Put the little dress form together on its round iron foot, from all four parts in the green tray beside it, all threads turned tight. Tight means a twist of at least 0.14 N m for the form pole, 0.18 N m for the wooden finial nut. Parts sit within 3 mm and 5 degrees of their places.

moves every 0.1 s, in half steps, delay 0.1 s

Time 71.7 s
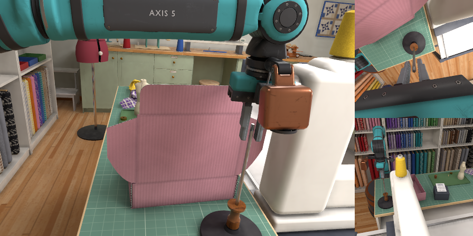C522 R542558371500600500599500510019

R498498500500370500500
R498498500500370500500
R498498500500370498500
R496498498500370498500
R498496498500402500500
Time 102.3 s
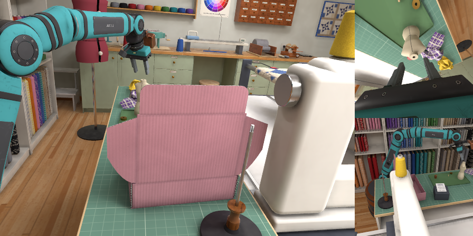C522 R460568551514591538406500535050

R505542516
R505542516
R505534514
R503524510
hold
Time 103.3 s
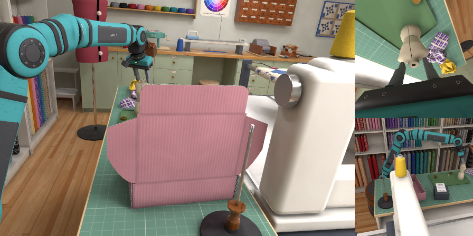C522 R462579556514591538406500535035

hold
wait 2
R498488498
R498478498
R500456494502502500500
R503436488502504500500
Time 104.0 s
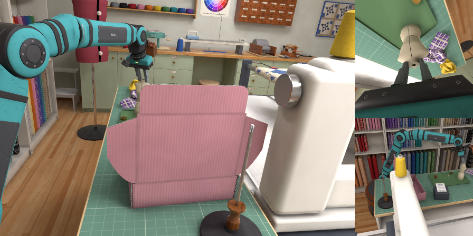C522 R462578556514592537406500535028

R510414471502506500500
R516402457500510500500
R525396438500512500500
R530396426500514500500
R537400414500514498500
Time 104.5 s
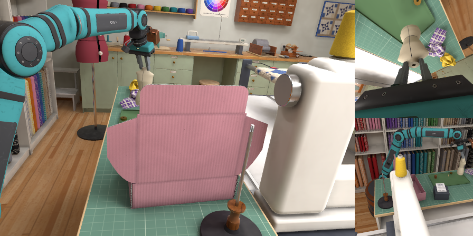C522 R465561550516592537408499540028

R537404408502514498500
R541410404500516498500
R540414400500516500500
R542420397500518500500
R544422395500518500500
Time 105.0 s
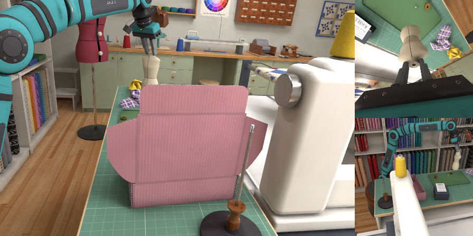C522 R473541530520592535414500550028

R544426391500518500500
R546428391500518498500
R546432389500520498500
R546432387500520498500
R548436387500520500500
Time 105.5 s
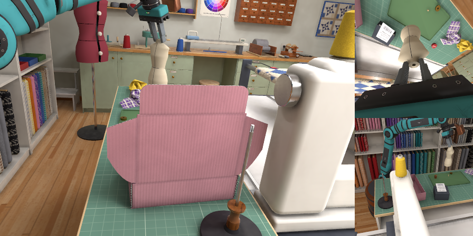C522 R484525506525591532422500562028

R548438385500520500500
R548440385500520500500
R547440383500520498500
R549444383500520498500
R549446383500522498500
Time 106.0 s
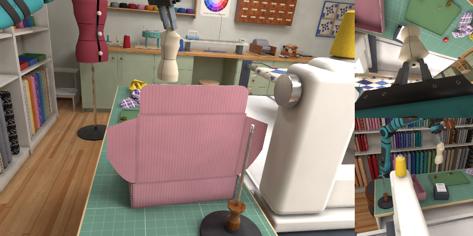C522 R495512482529592528432499573028

R549448381500522500500
R549450381500522500500
R549452379500520500500
R549454379500520498500
R549456379498520498500
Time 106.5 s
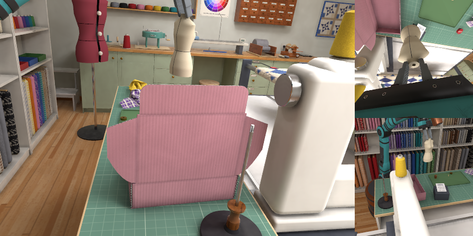C522 R506501456533592523444499583028

R551458379498520498500
R551462377498520500500
R553464377500520500500
R551468375500520498500
R553472375500520498500
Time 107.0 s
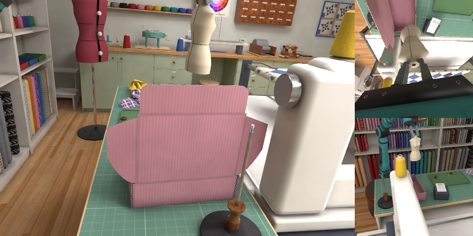C522 R517493429536592517458499591028

R553474375500518498500
R553478375498518500500
R553486375498516500500
R553492373498516500500
R551504373500516498500
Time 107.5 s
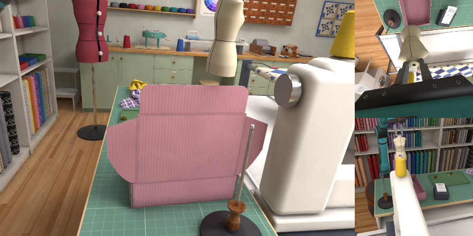C522 R529488402538592512471500596028

R551514375500516498500
R546534387500514498500
R540550402498512500500
R528562430498510500500
R518562457
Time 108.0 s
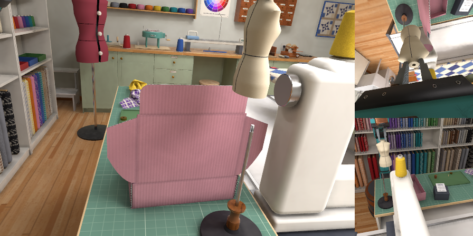C522 R540493377540591508481499598028

R507550480500504500500
R502534492
R498516498500502500500
hold
hold
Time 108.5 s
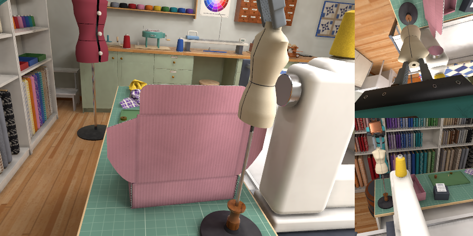C522 R543504371540592506485500599028

R498498500
hold
hold
hold
R496496502
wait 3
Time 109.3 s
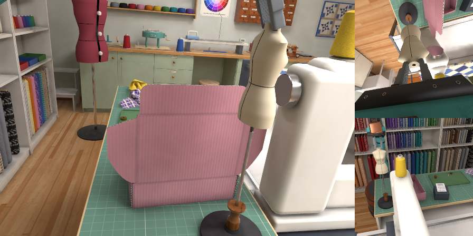C522 R543504371540591506485500599028

R498498500
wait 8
R496500500
R496502500
R496506498
R496508498
R498508498
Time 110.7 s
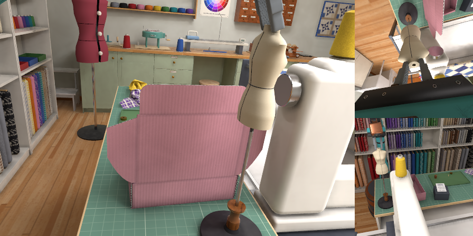C522 R542505371540591506485500599028

R498508500
R498508500
R498508500
R496508500
R496510500
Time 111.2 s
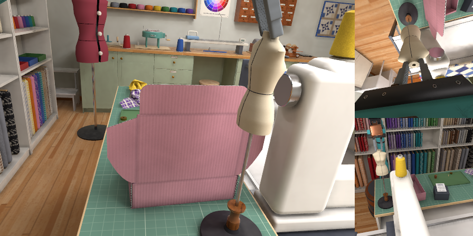C522 R543507371540591506485500599028

R496510500
R498508500
R498508500
R498506498
hold
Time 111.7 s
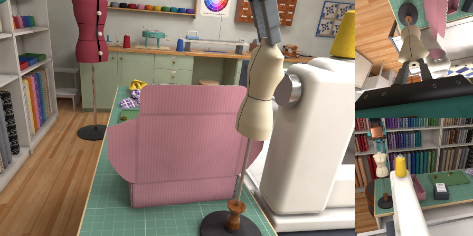C522 R543510371540592506485500599028

R496498498500500500500
R496496500
hold
hold
R498504500
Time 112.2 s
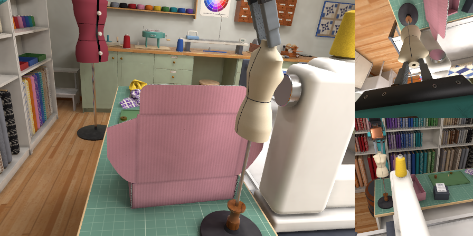C522 R542511371540592506485500599028

R498514500
R498532500
R496550498
R498570498
R498586498
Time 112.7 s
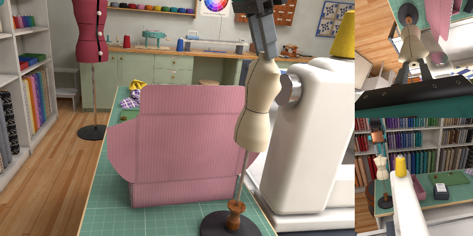C522 R542518371540592506485500599028

R498594500
R496596500
R496596500
R496596500
R496588500
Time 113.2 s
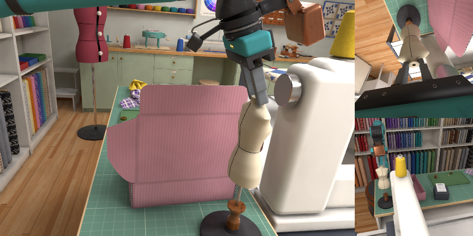C522 R543539371540591506485500599028

R496578500
R496562498
R498546498
R498530498
R498518500
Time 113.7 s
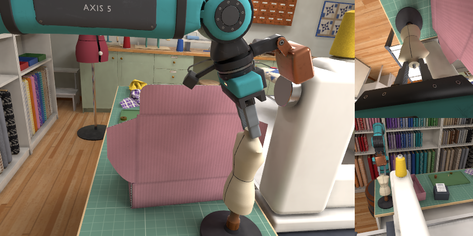C522 R542555371540592506485500599028

hold
R496502500
hold
hold
R498498500
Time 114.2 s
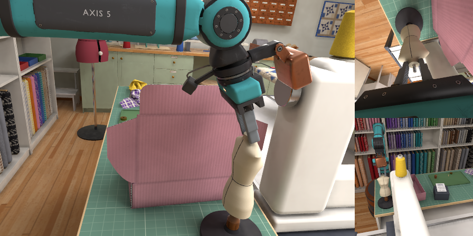C522 R542557371540591506485500599028

R498498500500500502523
hold
hold
hold
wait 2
R494488498
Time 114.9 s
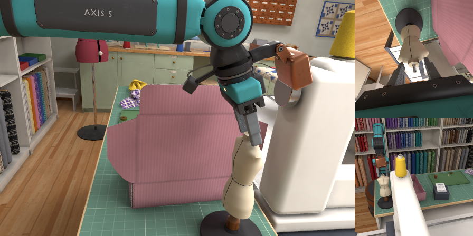C522 R542557371539592506485500599051

R488474499
R476448497
R464428500
R446408509500500502500
R431398522500498504490
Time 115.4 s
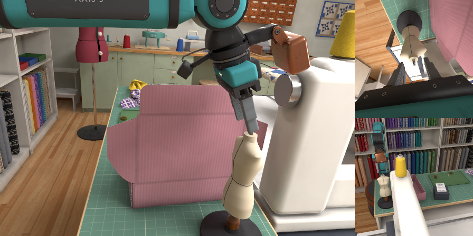C522 R538548371539592506485500599051

R418404543500498508500
R409420559503498510500
R406442579507498510500
R405460592508498508500
R408478601508496508500
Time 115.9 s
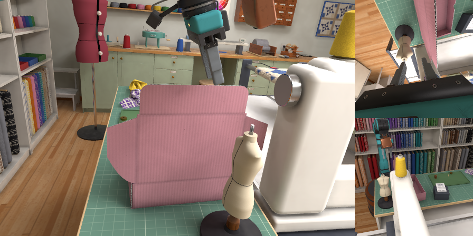C522 R520530383534594509484497599041

R410492605508496506500
R414506609508496506500
R416514611508498506500
R420522613510498505500
R424530615510496507500
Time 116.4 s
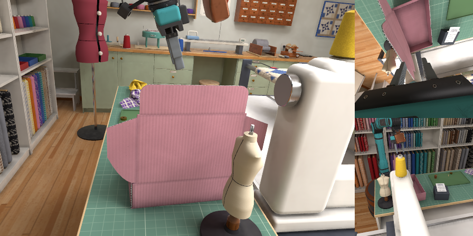C522 R501530406530594514482491598041

R426534614510496505500
R426538612508496506500
R428542612508496506500
R430546612508496506500
R432550612510496507500
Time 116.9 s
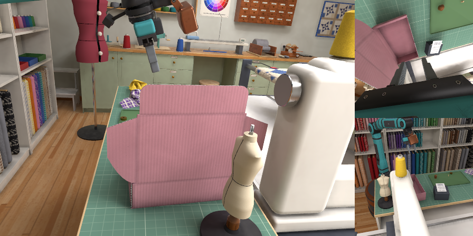C522 R485538431526594520480485597041

R432550612
R434554612508498506500
R436556612508498506500
R438558612508496506500
R440560610508496506500
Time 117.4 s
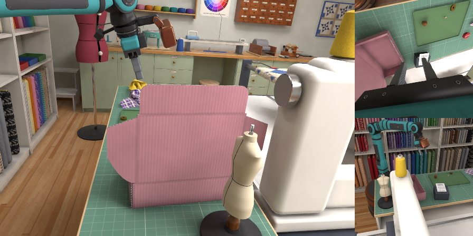C522 R471550456522594526479479595041

R440560610508496506500
R442564609508496506500
R442566609506496506500
R444566607506498506500
R446568607506498506500
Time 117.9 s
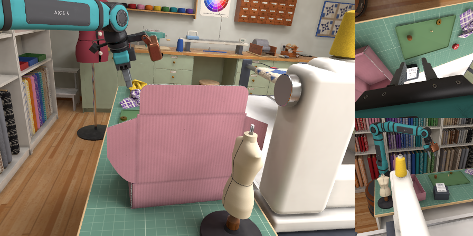C522 R458564480518594530477474594041

R446568607508498504500
R448572607508498504500
R448574605506498504500
R452576603502498502500
R454576601498498498500
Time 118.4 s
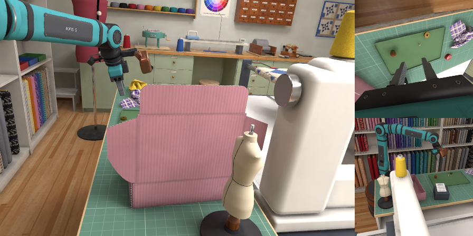C522 R447579504515593534477469592041

R459576596489502489500
R465576590481504479500
R471574580472506472500
R474572574470506470500
R480568565474506473500
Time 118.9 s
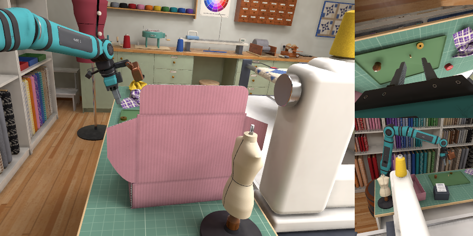C522 R439596524528594522476485596041

R485566557479504479500
R494554540487504487500
R499538524494502492500
R500518508
hold
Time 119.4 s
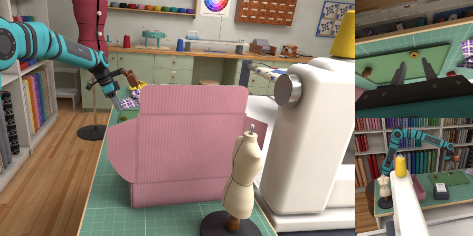C522 R438609535540591509478500598041

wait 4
R500498498
R500496498
hold
R500496498
hold
hold
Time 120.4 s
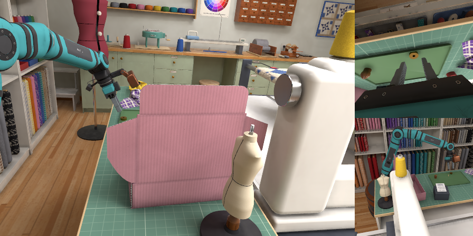C522 R438610535540591509478500597041

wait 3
R502502498
R504510500
R510524501
R514536503
R518542503
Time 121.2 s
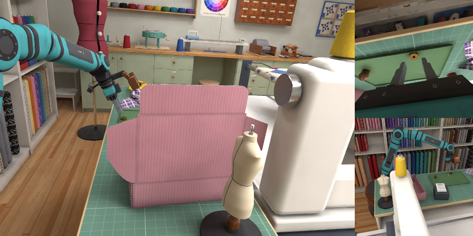C522 R439613535540591509478500598041

R518540503
R514532501
R510522499
R506510500
R502502500
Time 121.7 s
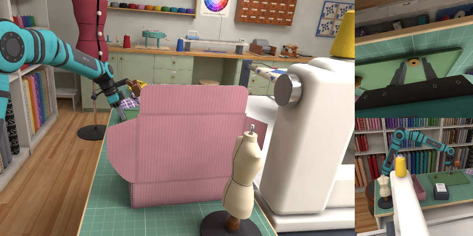C522 R443621536540591509478500598041

hold
R498498498500500500460
hold
hold
hold
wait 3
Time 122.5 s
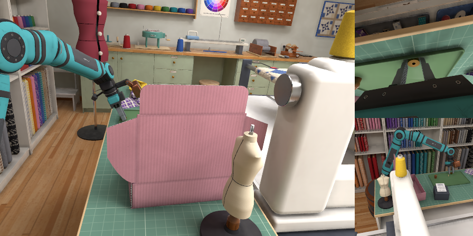C522 R443621536540591509478500598029

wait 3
R498484498
R500468496
R503440490
R511418479
R520398461
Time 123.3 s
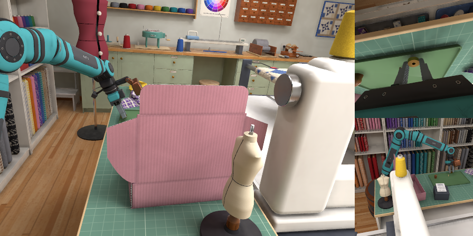C522 R443617536540591509478500597028

R531388444
R540388430
R547394419500502500500
R551402413
R553406407
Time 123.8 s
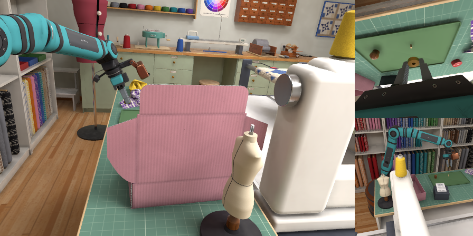C522 R450594524539591509478500598028

R555412405500502498500
R556416401
R558420399
R558422397498502500500
R560426396
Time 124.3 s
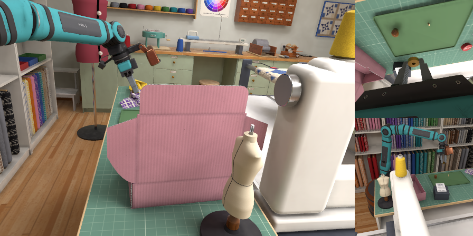C522 R463575503540591509479499598028

R560428394
R562432392500502498500
R562434392
R564436390500502498500
R564440390
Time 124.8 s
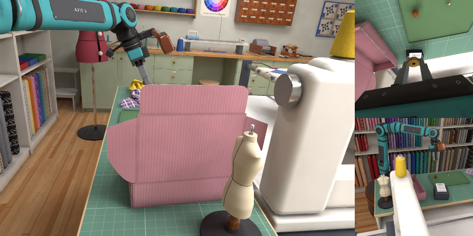C522 R477560480540591509480499598028

R564440388
R564444388500502498500
R564444388500504498500
R566448388
R566450386
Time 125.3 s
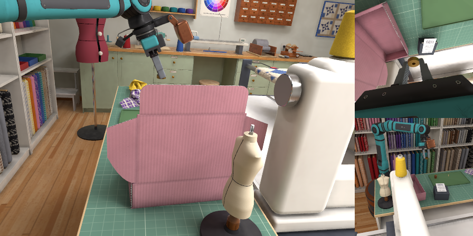C522 R492548456540591508481499598028

R567452384498502500500
R567454384
R567456384
R567460384500502498500
R567464382
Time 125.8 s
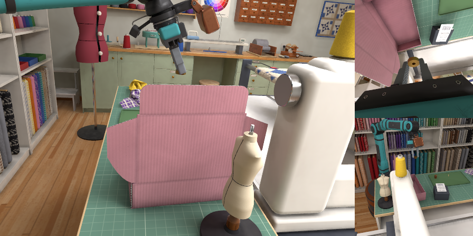C522 R507538431539592508482499598028

R569468382
R569470382498502498500
R569476380
R569484380
R571492380
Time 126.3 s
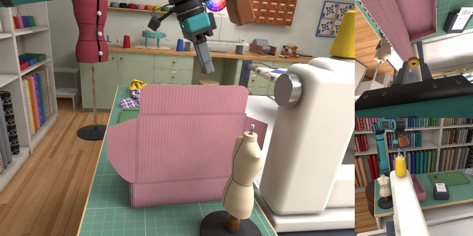C522 R522531405540591507483499599028

R571502382500502500500
R569520384
R566538390
R551558411498502498500
R537572438
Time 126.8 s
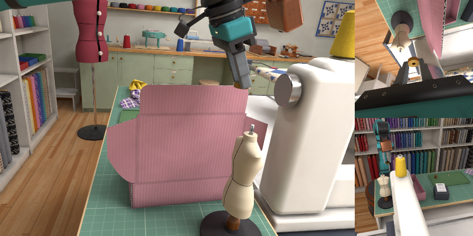C522 R538534379540591508484499599028

R518566467
R507548486
R502524496
R498510500
hold
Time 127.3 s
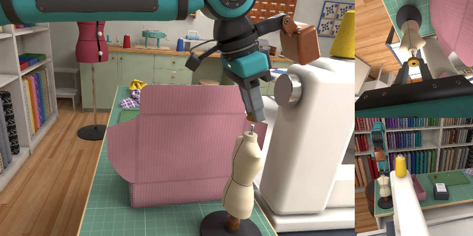C522 R543546371540591506485500599028

hold
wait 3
R498498502
hold
hold
hold
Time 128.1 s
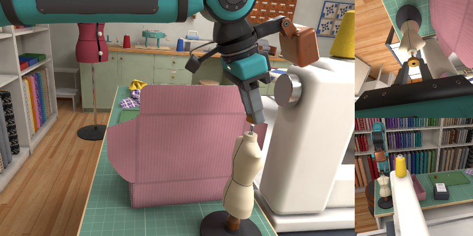C522 R543547371540591506485500599028

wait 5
R498498498
R498500498
R496504498
R496506500
R496508500
R498510500
R498512500
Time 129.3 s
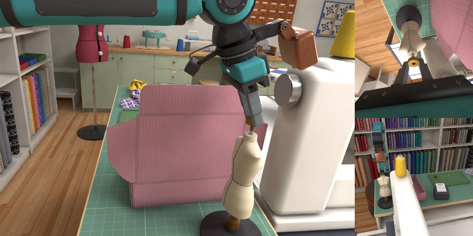C522 R543548371540591506485500599028

R498512498
R498510498
R498508500
R498510500
R498510500
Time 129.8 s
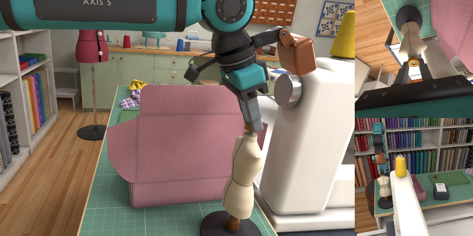C522 R543551371541591506485500599028

R498512500
R498510500
R498508500
hold
hold
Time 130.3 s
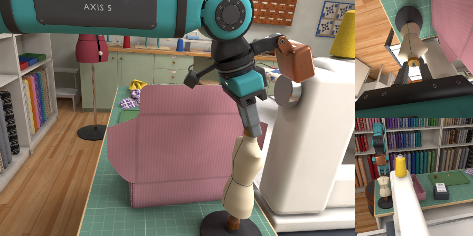C522 R543554371540591506485500599028

R498500498500502500513
hold
hold
R498496500
hold
hold
R498498500
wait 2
R494488498
